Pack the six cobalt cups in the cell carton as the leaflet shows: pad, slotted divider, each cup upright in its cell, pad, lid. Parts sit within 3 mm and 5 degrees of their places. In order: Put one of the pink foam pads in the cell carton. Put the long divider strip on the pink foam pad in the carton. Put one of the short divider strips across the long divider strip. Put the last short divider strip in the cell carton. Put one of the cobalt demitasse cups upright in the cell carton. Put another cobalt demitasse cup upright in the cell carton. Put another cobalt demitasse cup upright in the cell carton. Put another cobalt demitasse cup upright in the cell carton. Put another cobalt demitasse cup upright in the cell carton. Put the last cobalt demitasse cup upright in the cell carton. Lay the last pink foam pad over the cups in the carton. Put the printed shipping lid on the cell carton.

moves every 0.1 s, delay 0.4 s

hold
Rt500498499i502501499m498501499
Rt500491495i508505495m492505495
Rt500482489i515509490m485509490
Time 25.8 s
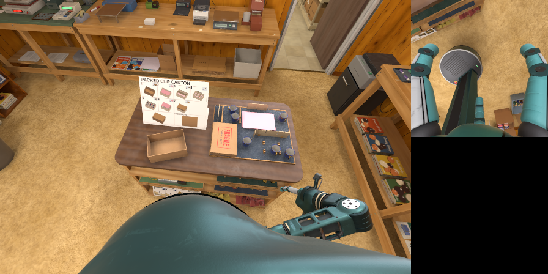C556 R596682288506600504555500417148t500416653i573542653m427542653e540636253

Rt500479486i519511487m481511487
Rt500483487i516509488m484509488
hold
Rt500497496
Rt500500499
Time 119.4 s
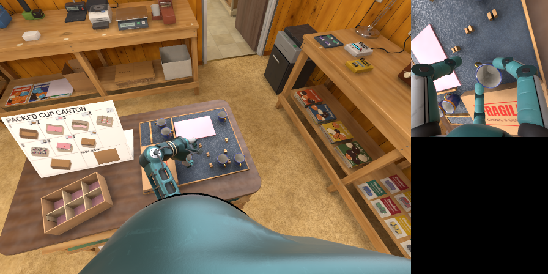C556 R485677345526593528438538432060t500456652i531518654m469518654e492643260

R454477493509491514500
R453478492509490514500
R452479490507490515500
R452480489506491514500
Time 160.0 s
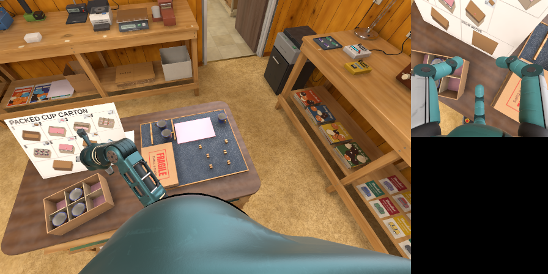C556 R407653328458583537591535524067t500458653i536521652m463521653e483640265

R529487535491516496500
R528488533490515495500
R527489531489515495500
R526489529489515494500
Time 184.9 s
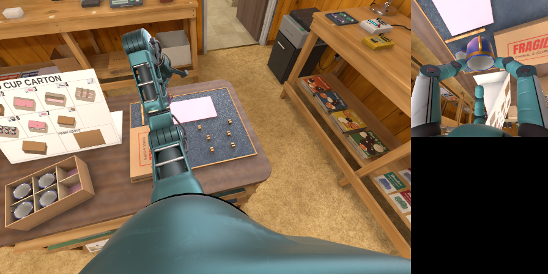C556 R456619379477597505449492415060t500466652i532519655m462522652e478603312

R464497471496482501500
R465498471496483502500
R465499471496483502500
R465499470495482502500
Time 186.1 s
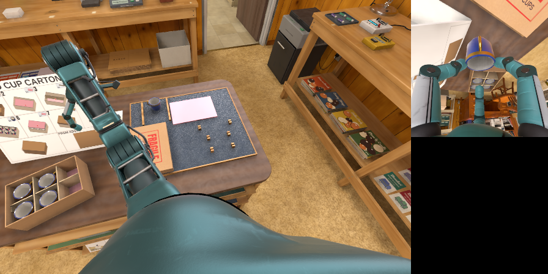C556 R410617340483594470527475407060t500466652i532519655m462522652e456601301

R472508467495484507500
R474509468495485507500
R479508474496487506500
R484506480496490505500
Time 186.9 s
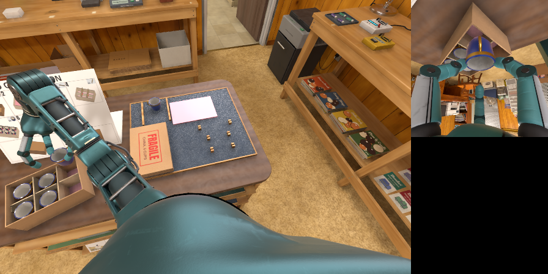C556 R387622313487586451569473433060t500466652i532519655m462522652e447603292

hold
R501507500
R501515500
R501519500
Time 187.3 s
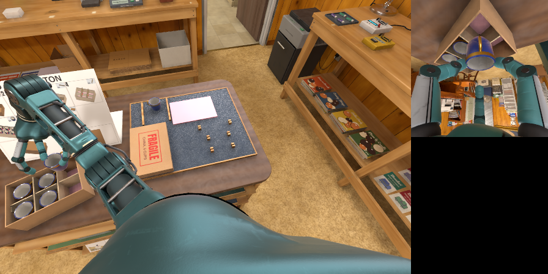C556 R383624308488585449574474439060t500466652i532519655m462522652e447604291

R501519500
R500518500
R500517500
R500513500
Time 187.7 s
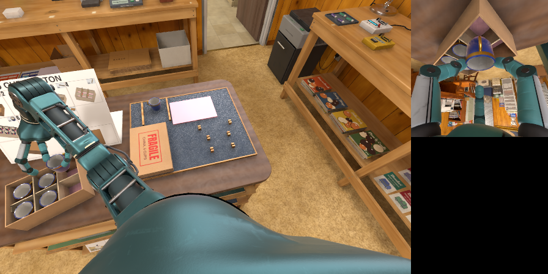C556 R383627309487585449574474438060t500466652i532519655m462522652e448605290

R501509500
hold
R500501500
hold
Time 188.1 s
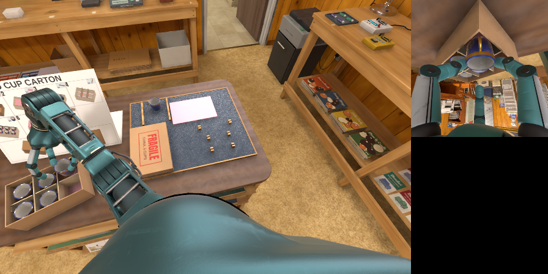C556 R383635309488585448574474439060t500466652i532519655m462522652e449609288

hold
Rt500495500i503502499
Rt500492500
Rt500492500i503502499
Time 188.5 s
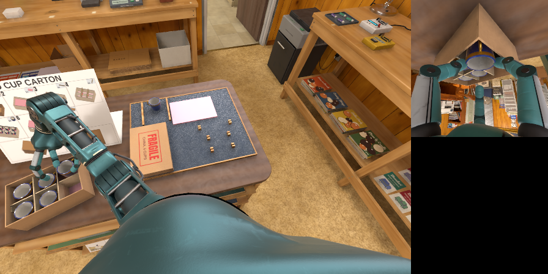C556 R384637309487585449574474438060t500466652i532519655m462522652e450610288

Ri503502499
Rt500501500i499500499
Rt500504500i498499498
Rt500505500i497498499
Rt500502500i498499499
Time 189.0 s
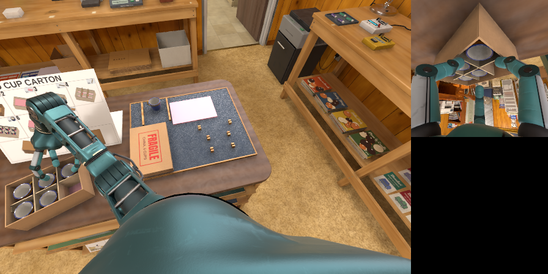C556 R383637309487585449574474438066t500460652i535520654m462522652e450610288

hold
Rt500499500
Rt500499500i501500501
Rt500499500
R501499500t500495500i504502500m501499500
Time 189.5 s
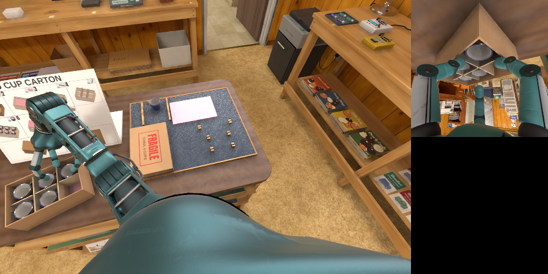C556 R384637309487585449574474438064t500462652i533519652m462522652e450610288

R505489501502502501500t500494500i505503500m500500501
R511480503506505502500
R518483505510507504500m499500500
R523491506513509505500
R524495506514511505500
R524495507514511505500
R524496508514511504500
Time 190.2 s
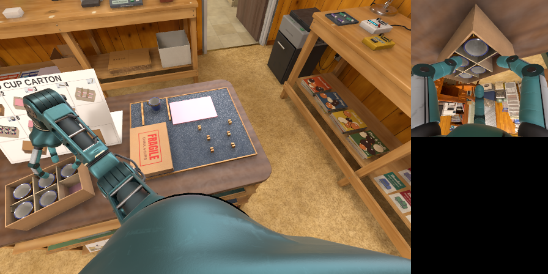C556 R386633309484587453572478435070t500457652i537522652m462522653e451611287

R523496509513512504500
R522497509513512505500
R522497510513512506500
R521497512513512505500
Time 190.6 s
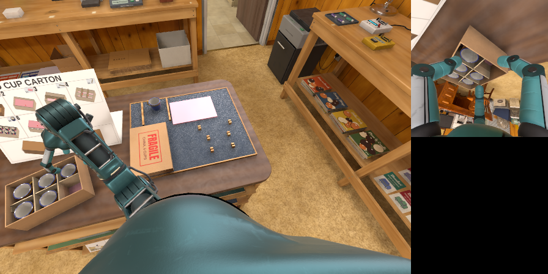C556 R397629313470593478561501420072t500456652i538522653m462522652e459622282

R520498513513513505500
R519499514512513506500
R519499516511514506500
R520499520511515506500
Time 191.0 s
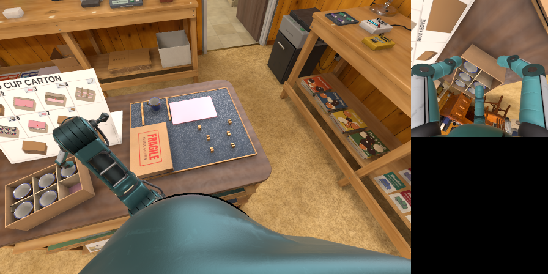C556 R406628318460592503544522413072t500456652i538522653m462522652e466630275

R520500522510515505500
R520501526507516505500
R520501531504517505500
R520501534498516505500
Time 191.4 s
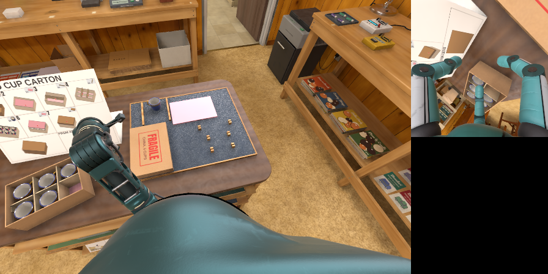C556 R415627326455585528523541411072t500456652i538522653m462522652e474636268

R520501536491515504500
R518501537487513503500
R516502537486512503500
R515502536485511504500
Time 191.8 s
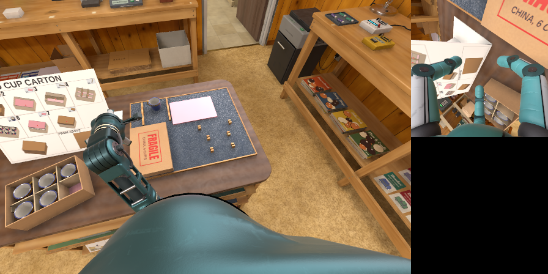C556 R424627339458579545498549413072t500456652i538522653m462522652e479639265

R514502537485510504500
R513504539485510505500
R512505541485510506500
R512505543485509506500
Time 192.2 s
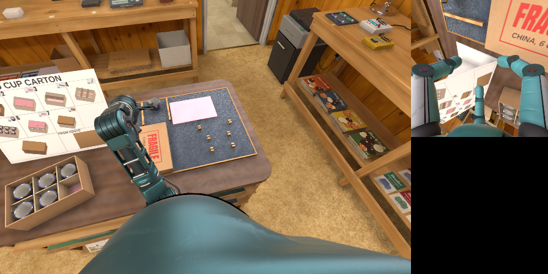C556 R430628353461584538480533408072t500456652i538522653m462522652e476633278

R512505544485508507500
R511506545486508508500
R510507545487508508500
R509506539489506507500
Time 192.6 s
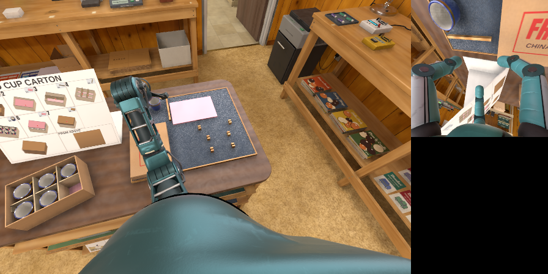C556 R437630371459588522463505407072t500456652i538522653m462522652e476623294

R507505531491505506500
R504503518495503503500
hold
hold
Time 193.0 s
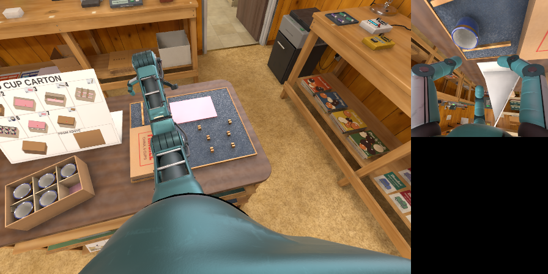C556 R440632388451587509454483413072t500456652i538522653m462522652e480607311

hold
hold
R499509500
R498517500501499500500
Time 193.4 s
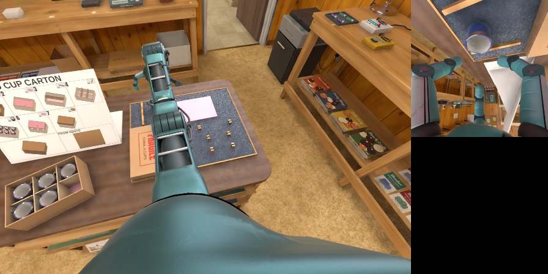C556 R443634396447585503452473417072t500456652i538522653m462522652e482595318

R498519500
R499516501
R500514501
R501512500
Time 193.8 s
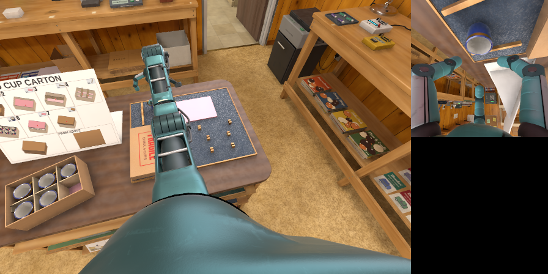C556 R442636397447585503452473417072t500456652i538522653m462522652e482596318

hold
R500502500
hold
hold
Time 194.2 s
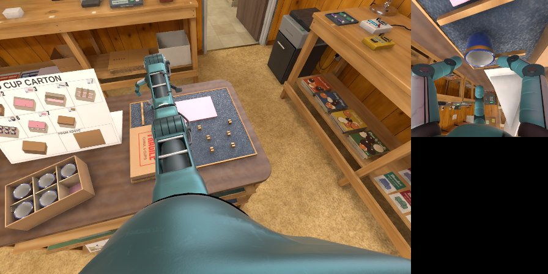C556 R442643397447585503453474416072t500456652i538522653m462522652e482597317

Rt500509500i494497500
Ri495497501
hold
Ri495497500
Ri494497500
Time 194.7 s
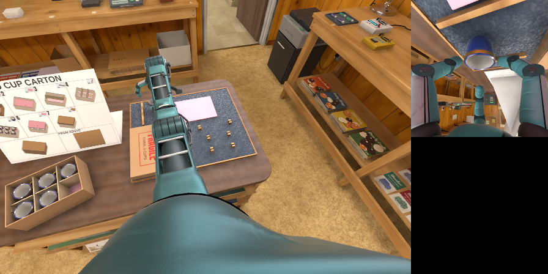C556 R442644397447585504452474416072t500456652i538522653m462522652e482598317

Rt500501500i494496499
Rt500502500i494496499
Rt500504500i493496499
Rt500505499
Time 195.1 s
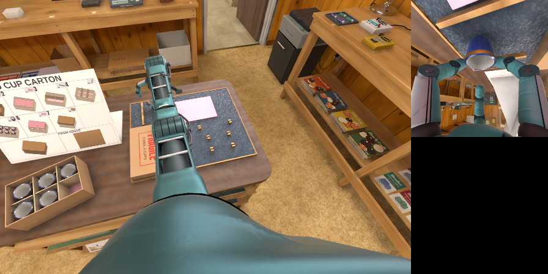C556 R442644397447585504452474416062t500464652i533519653m462522652e482598317

Rt500507499
Rt500508498
hold
R500498499
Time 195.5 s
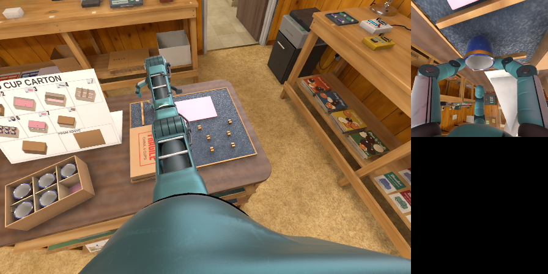C556 R442644397447585504452474416061t500463653i531518653m462522652e482598317

R499486498
R498474495502499499500
R494472484506497497500
R489477472509495494500
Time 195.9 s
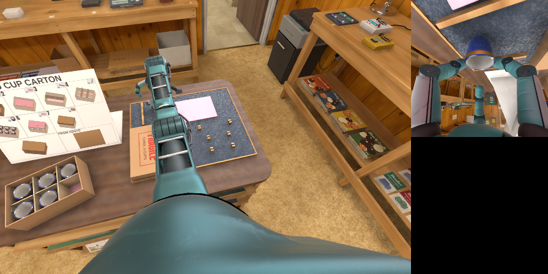C556 R442644397447585504452474416060t500465653i531518654m462522652e482598317

R486480465512493493500
R485482461514492492500
R484484460514492492500
R484485460514491493500
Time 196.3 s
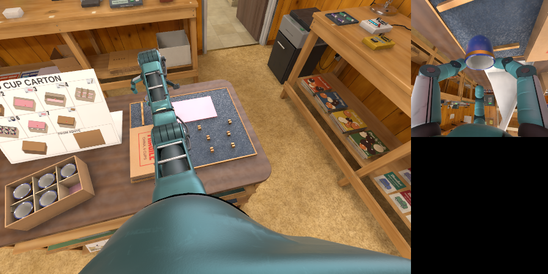C556 R440635392450586508454481413060t500465653i531518654m462522652e481602314

R484486460514491494500
R484488460515491495500
R484489460515490495500
R484490460514490496500
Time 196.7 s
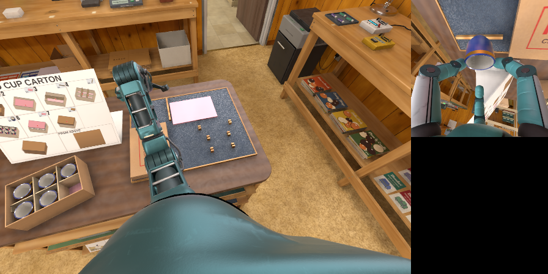C556 R434627376458588521463505407060t500465653i531518654m462522652e475615302

R483491460514489497500
R483492460514488497500
R483493458512487497500
R481494456509485497500
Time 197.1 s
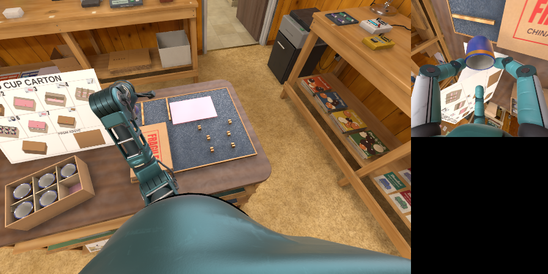C556 R428622361461586534475525407060t500465653i531518654m462522652e472626288

R481495458503484496500
R483496461497484495500
R484496466493484495500
R485498470490485495500
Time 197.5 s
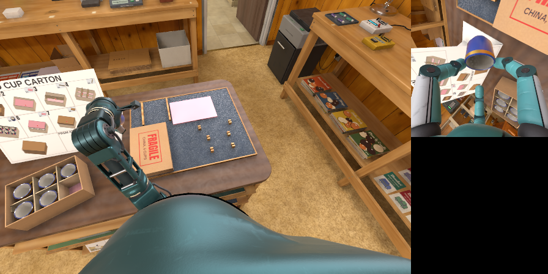C556 R421618343458579544493545411060t500465653i531518654m462522652e472633274

R486499473489486494500
R486500474489486494500
R486501477488486494500
R487502479488487494500
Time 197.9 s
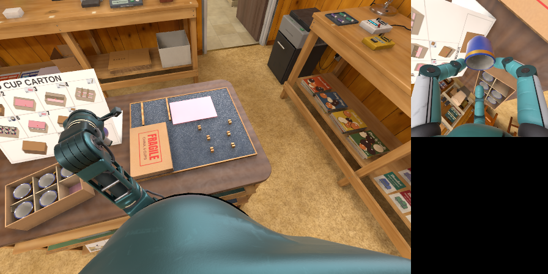C556 R412616324454584530520542412060t500465653i531518654m462522652e469633270

R487502481488488494500
R487503481487488494500
R487504482487488495500
R487505483487488495500
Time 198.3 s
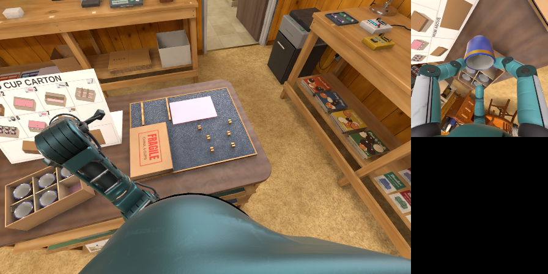C556 R406617313458591506541525412060t500465653i531518654m462522652e462628275

R487506484487489495500
R486506485487489495500
R486507485486489495500
R487507486486490495500
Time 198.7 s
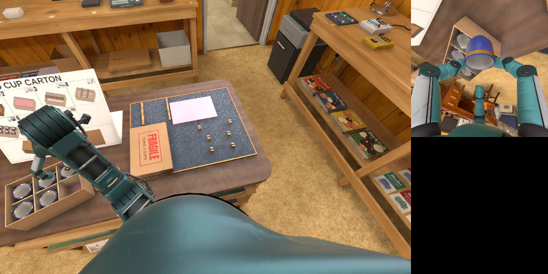C556 R402618305466593485556507417060t500465653i531518654m462522652e457623278

R489506489489492496500
R492504491492494497500
R495502495495496499500
R499501498
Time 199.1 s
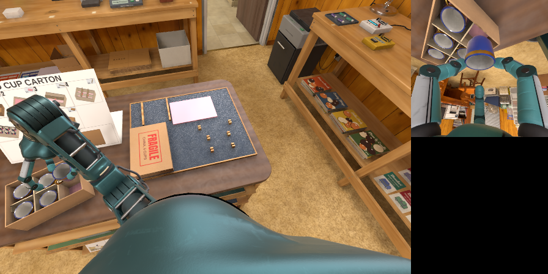C556 R395622296481589458570483431060t500465653i532518654m462522652e453618281

hold
hold
R500507501501501500500
R499515501501501499500
